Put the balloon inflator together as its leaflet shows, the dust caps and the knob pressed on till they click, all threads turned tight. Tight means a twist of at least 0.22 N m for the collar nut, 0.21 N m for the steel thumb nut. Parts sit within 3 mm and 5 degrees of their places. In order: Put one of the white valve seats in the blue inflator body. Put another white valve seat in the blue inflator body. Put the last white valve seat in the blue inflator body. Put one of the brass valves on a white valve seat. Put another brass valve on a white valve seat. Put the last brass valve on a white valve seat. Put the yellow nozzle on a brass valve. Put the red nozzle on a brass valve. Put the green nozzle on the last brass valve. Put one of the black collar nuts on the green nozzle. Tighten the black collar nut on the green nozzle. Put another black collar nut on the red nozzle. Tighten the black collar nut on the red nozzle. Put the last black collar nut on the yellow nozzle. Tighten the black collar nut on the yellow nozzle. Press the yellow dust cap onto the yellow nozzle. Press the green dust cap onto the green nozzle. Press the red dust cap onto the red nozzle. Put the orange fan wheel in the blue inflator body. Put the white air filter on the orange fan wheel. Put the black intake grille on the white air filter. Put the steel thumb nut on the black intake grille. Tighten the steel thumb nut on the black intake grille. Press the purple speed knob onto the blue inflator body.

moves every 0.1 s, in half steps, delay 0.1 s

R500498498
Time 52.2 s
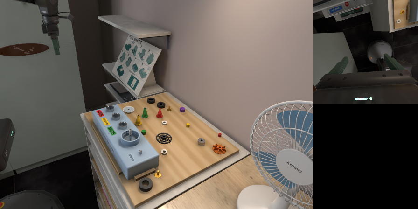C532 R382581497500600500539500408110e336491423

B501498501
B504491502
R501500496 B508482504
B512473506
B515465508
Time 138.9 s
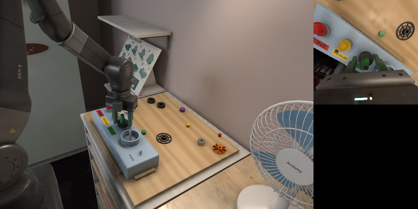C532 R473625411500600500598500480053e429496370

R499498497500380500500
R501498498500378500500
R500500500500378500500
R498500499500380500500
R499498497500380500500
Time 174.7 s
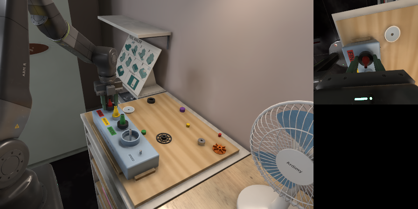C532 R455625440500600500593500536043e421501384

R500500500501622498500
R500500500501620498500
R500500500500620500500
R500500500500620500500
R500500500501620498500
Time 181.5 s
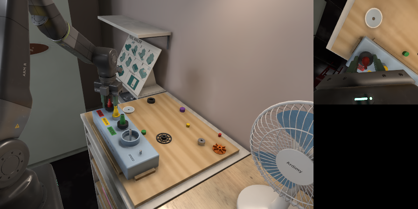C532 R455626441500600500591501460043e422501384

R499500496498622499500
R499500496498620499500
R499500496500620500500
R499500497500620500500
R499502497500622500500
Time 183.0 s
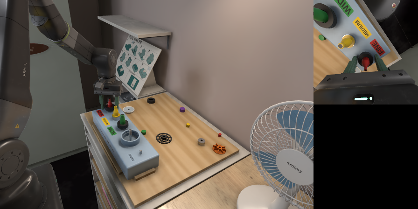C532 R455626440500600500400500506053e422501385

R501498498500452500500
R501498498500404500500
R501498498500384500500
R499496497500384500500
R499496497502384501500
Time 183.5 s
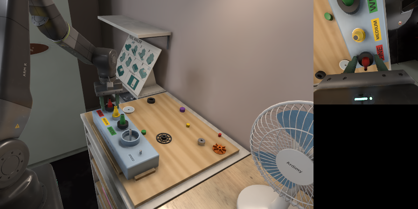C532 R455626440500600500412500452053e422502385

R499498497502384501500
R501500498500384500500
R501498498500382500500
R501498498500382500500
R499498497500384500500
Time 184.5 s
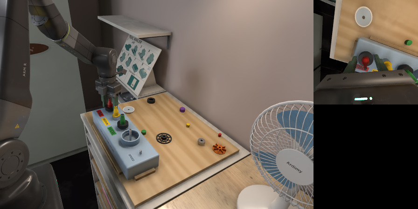C532 R455626441500600500589500454053e422501385

R501498498500382500500
R501498498500384500500
R499498497500384500500
R499498497500384500500
R499498497500384500500
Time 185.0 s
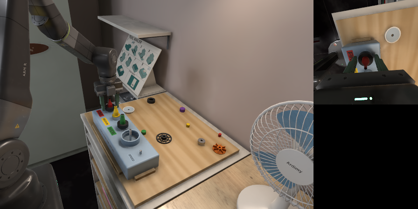C532 R455626441500600500582500557053e421501385

R501498498502384501500
R501498498502382501500
R501498496500382500500
R499500496501392498460
R499500497500432500460
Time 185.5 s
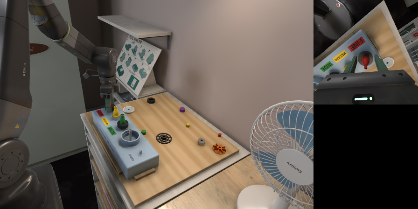C532 R455626441500600500488500599053e422501385

R499498497500474500460
R501498498
R501498498500500500460
R501498498500502500490
R501498498500500500490
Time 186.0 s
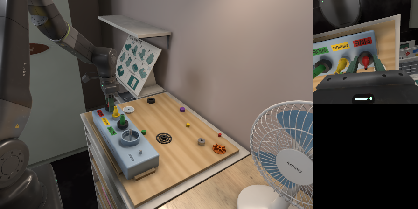C532 R455626441500600500458500591043e421501385

R501498498500500500490
hold
hold
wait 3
R501498498500546500500
R501498498500590500500
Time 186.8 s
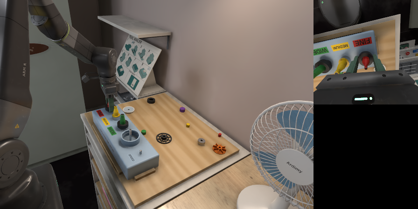C532 R455626441500600500458500591043e421501385

R501498498500608500500
R501498498500608500500
R501498498500610500500
R501500498500610500500
R501500498500610500500
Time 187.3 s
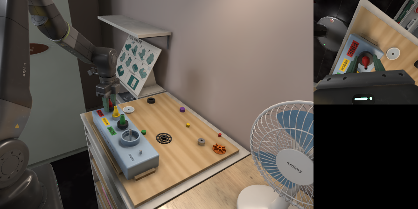C532 R455626441500600500548500588043e422501385

R501500498500610500500
R501500498500608500500
R501500498500608500500
R501500498500610500500
R501500498500610500500
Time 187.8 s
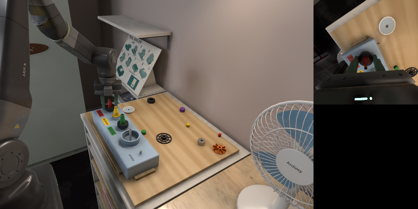C532 R455626441500600500600500505043e422501385

R501500498500610500500
R501500498500606500500
R501500498500590500500
R501500498500574500500
R501500498500566500500
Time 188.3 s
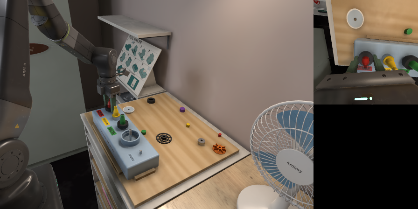C532 R455626441500600500562500421043e422501385

R501500498500564500500
R501500498500564500500
R501500498500566500500
R499498497500570500500
R499498497500566500500
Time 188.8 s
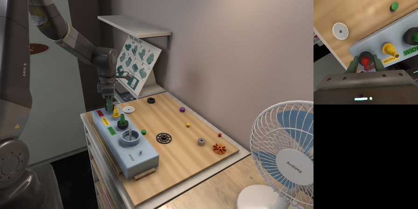C532 R455626441500600500509500400044e422501385

R499498497500542500500
hold
hold
hold
R501498498500506500511
hold
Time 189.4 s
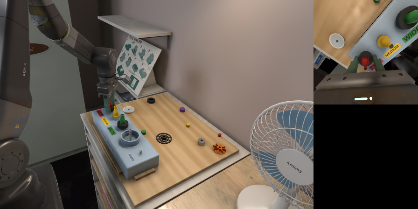C532 R455626441500600500481500402043e421501385

hold
hold
hold
R499500497
hold
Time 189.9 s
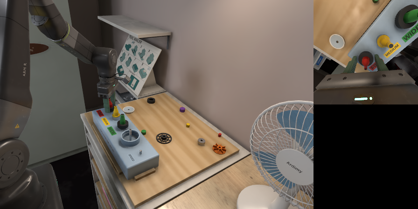C532 R455626441500600500479500402054e422501385

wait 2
R501480498
R501458498500500500506
R503432499502498501500
R509420505500494500500
R524436523500482500500
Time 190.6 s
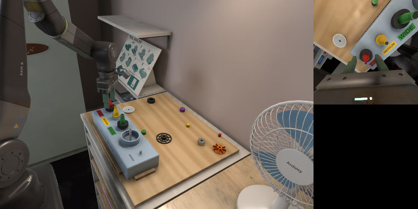C532 R455618441500600500479500402060e420499380

R542468542500468500500
R561506561500454500500
R574530574500444500500
R577542582500440500500
R578544580500440500500
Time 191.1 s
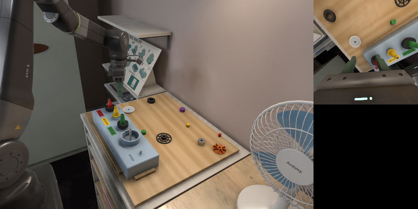C532 R468612454500600500512500401060e426504388

R578546580501440498500
R579546578503440499500
R576544579502440501500
R577544577502440501500
R569546570501446498500
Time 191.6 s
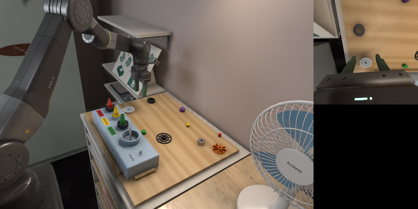C532 R489625476499600500563500423060e441525409

R557544556501456498500
R532538535503472499500
R514530513503488499500
R502514501
R499502497
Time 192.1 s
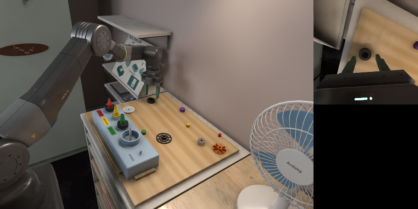C532 R502636489500600500585500448060e449545420

hold
hold
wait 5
R499510497
R497524497
R497530497
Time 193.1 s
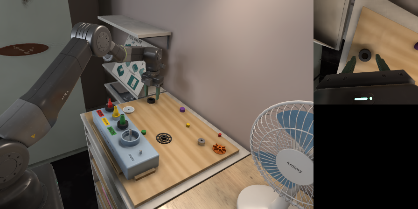C532 R501638489500600500585500448060e449545420

R499526497
R501514498
hold
hold
R499498497500500500472
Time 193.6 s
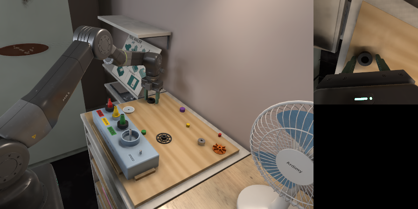C532 R501643489500600500585500448060e449548421

hold
R499498497
hold
hold
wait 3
R498482493500498500500
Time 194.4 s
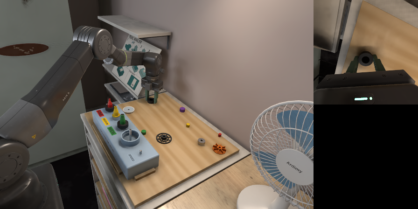C532 R501643489500600500585500448043e449548421

R493464485500492500500
R479450463500478500500
R463448436500462500500
R452446418500450500500
R447446408500444500500
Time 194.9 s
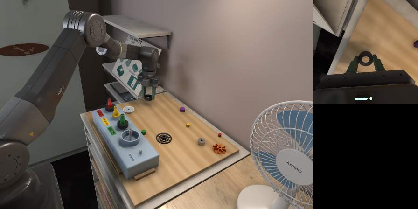C532 R496633480500600500594500467043e446536415

R446446405499444502500
R444446404497444501500
R444448404498442499500
R445446407500442500500
R446446405499442502500
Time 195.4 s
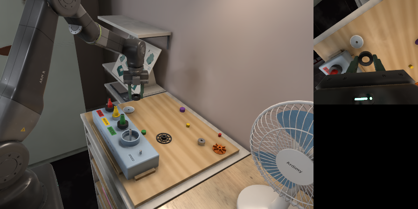C532 R481619455500600501598499519043e435511395

R446448405497442501500
R445452407498444499500
R449456410500446500500
R458472426499456502500
R470490445497468501500
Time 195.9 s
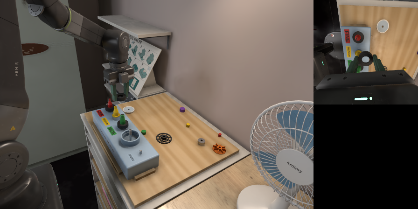C532 R467607431500600501576499565043e423496372

R483510471498480499500
R492522487500492500500
R498518495
hold
hold
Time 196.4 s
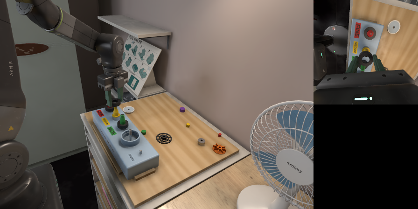C532 R464610425500600500567500574043e421494367

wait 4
R500500500
hold
hold
hold
R501514498
R501530498
R501542498
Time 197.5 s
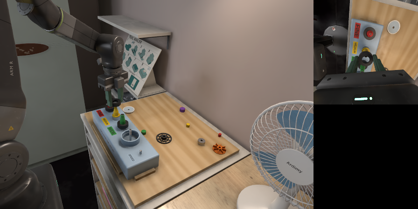C532 R464611426500600500567500574043e421494368

R499546497
R499544497
R501534498
R501526498
R499518497
